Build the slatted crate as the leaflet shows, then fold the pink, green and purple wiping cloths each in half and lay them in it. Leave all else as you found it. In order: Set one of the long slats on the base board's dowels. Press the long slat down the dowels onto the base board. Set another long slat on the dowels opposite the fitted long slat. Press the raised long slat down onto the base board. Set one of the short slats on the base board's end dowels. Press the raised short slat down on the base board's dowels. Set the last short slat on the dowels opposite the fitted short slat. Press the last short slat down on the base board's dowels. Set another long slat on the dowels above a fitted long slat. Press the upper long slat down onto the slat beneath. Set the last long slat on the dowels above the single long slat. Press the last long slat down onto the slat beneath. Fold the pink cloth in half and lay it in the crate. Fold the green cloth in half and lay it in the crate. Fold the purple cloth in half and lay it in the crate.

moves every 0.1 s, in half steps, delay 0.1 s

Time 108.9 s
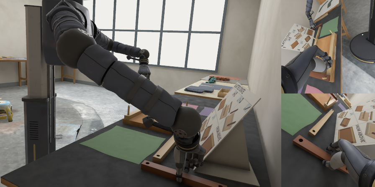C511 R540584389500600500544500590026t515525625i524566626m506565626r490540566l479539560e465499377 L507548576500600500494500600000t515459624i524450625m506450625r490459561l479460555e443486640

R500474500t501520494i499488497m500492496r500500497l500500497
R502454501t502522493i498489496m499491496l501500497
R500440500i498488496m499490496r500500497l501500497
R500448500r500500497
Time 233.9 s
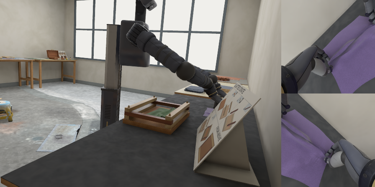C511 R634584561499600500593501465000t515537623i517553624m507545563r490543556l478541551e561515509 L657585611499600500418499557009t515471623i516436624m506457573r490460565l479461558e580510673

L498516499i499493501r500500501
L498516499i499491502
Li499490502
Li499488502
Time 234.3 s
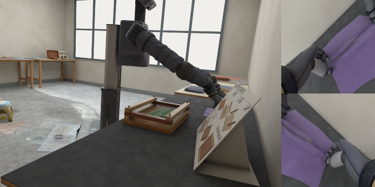C511 R633584561499600500593501465000t515537623i517553624m507545563r490543556l478541551e561515509 L657585611500600500418500557015t515476624i516435624m506457574r490460566l478461560e580510672

Lt500501500i498487502
Lt500496500i499495502
Li499499502
L499516502i499500501
Lt500495500i500501501
L497516503501500503500i500501501
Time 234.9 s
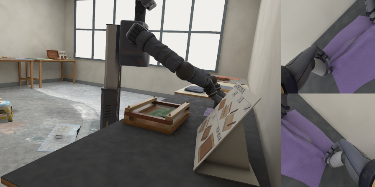C511 R633584561499600500593501465000t515537623i517553624m507545563r490543556l478541551e561515509 L658585610500600500418500557011t515473624i515438624m506457574r490460566l478461560e580510672

Lt500495500
Lt500496499i500501500
Lt501492498i501506498m500500497r500500497l501500498
Lt501490497i502509497
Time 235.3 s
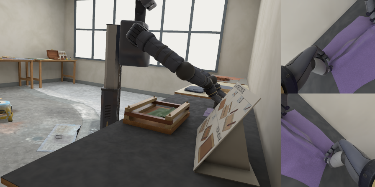C511 R633584561499600500593501465000t515537623i517553624m507545563r490543556l478541551e561515509 L658585610500600499418501557005t515468624i516439625m506456574r490460566l479461560e580510672

Lm500500497r500500497l501500497
Lm500500497r500500497l501500497
Lm500500497r500500497
Lm500500497r500500497l500500498
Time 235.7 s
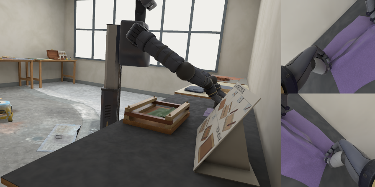C511 R633584561499600500593501465000t515537623i517553624m507545563r490543556l478541551e561515509 L658585610500600499418501557000t516462622i517442624m507456570r490460562l479461556e580510672

Lt500496499i501508498m500500497r500500497l500500498
L494516504502500501500t501491497i502512496m500500497l500500498
Lt501490497i502513496m500500497r500499497l500499498
L493514506501500503500i502513496m500500497l500499498
Lt501491497m500500497
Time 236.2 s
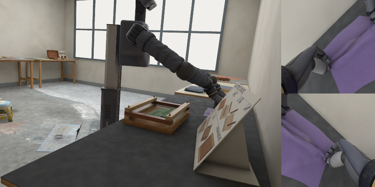C511 R633584561499600500593501465000t515537623i517553624m507545563r490543556l478541551e561515509 L658585610501600499418501557000t516460622i517443624m507456566r490460558l479460553e580510673

L494516504t501490496i502514495m500499498r500499499l500499499
Ll500499499
Lt501489496m500499499r500499499
Lr499499499l500499499
hold
Lr499498499
hold
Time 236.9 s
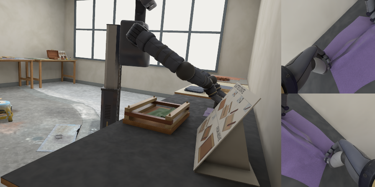C511 R633584561499600500593501465000t515537623i517553624m507545563r490543556l478541551e561515509 L658585610501600499418501557000t516460622i517444624m507455563r489457556l478458551e580510673

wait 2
R500496500 L494506504
R500490500 L497498503
R502484501 L502488501i501514495
R502482501 L504478500
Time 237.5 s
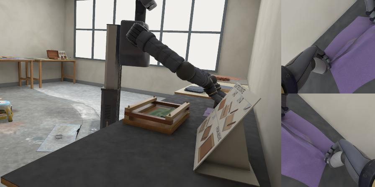C511 R634583561499600500593501465000t515537623i517553624m507545563r490543556l478541551e561515508 L658584610500600499418500557000t517459622i517445624m507455563r489457556l478458551e580510673

R500484500 L505474498502500501500t501489496
R498488499 L504478495t501488496i503514494
R498492499 L502488496
R500498500
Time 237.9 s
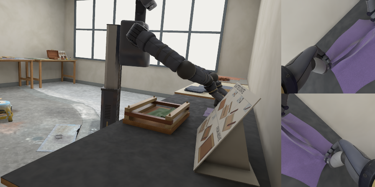C511 R634580561499600500593501465000t515537623i517553624m507545563r490543556l478541551e561514507 L659580610499600500418499557000t516459622i517445624m507455562r489457556l478458551e581508673

hold
Lt500488495i501515494
R500498500 L500496500
R500486500 L500486500
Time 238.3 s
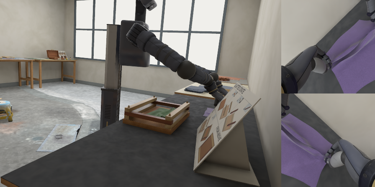C511 R634580561499600500593501465000t515537623i517553624m507545563r490543556l478541551e561514508 L659579610499600500418499557000t516459622i517445624m507455562r489457556l478458551e581508673

R500470500e506482492 L500472500t501487495
R498450499e508474486 L500450500
R498432499e507470484 L500430500e510462522
R499422502e508468486 L499422502i503515494
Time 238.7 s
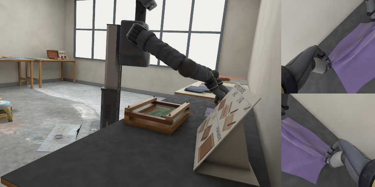C511 R634573561499600500593501464000t515537623i517553624m507545563r490543556l478541551e562510506 L659573610499600500418499557000t516460623i516446624m507455562r489457556l478458551e582505676

R500420500e510466487 L500422500
R498422499e509468489 L500422500
R500422500e509468491 L500422500
R500424500e510466493 L500422500t500486495
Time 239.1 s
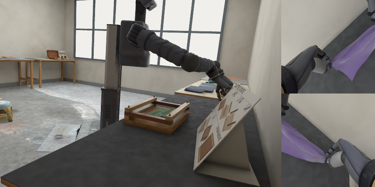C511 R633553561499600500593501465000t515537623i517553624m507545563r490543556l478541551e565501502 L659553610500600500418500557000t517460623i518446625m507455562r489457556l478458551e584494681

R500428500e511466496 L498426499i501515493
R500444500 L500442500
R500462500 L500464500i502516493
R500482500 L500484500
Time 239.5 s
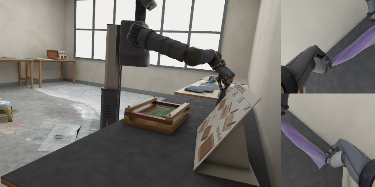C511 R633539561499600500593501465000t515537623i517553624m507545563r490543556l478541551e566496502 L659539610499600500418499557000t516459623i516445625m507455562r489457556l478458551e585488682

hold
hold
hold
hold
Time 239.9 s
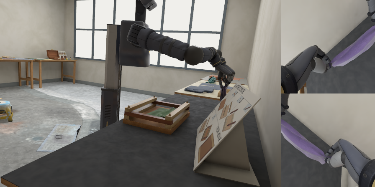C511 R633538561499600500593501464000t515537623i517553624m507545563r490543556l478541551e566495502 L659538610499600500418499557000t516459623i516445625m507455562r489457556l478458551e585488682

hold
hold
hold
hold
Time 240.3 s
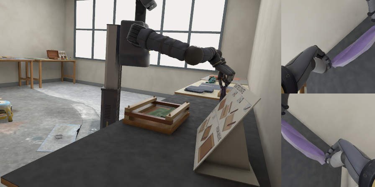C511 R633538561499600500593501464000t515537623i517553624m507545563r490543556l478541551e566495502 L659538610499600500418499557000t516459623i516445625m507455562r489457556l478458551e585488682

hold
hold
hold
hold
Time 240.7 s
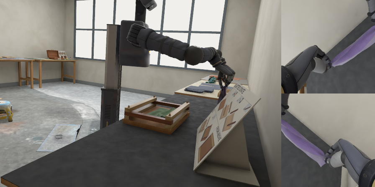C511 R633538561499600500593501464000t515537623i517553624m507545563r490543556l478541551e566496502 L659538610499600500418499557000t516459623i516445625m507455562r489457556l478458551e585488682

hold
hold
hold
hold
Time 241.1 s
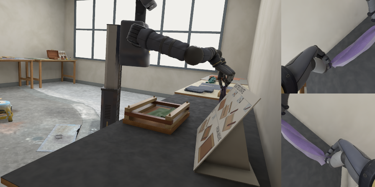C511 R633538561499600500593501464000t515537623i517553624m507545563r490543556l478541551e566496502 L659538610499600500418499557000t516459623i516445625m507455562r489457556l478458551e585488682

hold
R486500507500498500500 L483500508
R469502515502496501500 L464502517501498503500
R450504523501496503500 L441506528500494504500
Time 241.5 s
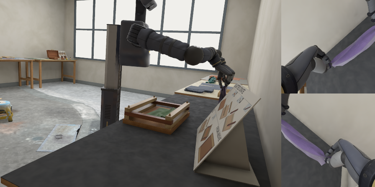C511 R632538562499600500594501465000t515537623i517553624m507545563r490543556l478541551e566496502 L658538610499600500418499557000t516459623i516445625m507455562r489457556l478458551e584488684

R434506529502494505500 L424506538502494505500
R427506535502492505500e496508498 L416508541502494505500
R427506535502492505500e499508502 L415508538502492505500e459494561
R428508533502494505500e499512506 L415508538502492505500e458492558
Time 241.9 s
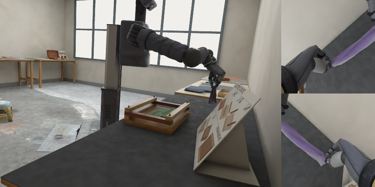C511 R619540568496600502595504469000t515537623i517553624m507545563r490543556l478541551e565498501 L642540618496600501415496553000t516459623i516445625m507455562r489457556l478458551e578489697

R428510533502494505500e500514509 L416506539501494507500
R429508536502492505500 L416508541503494508500
R429508536501492507500 L416508539504494506500
R428508533501492507500 L415508538502492505500
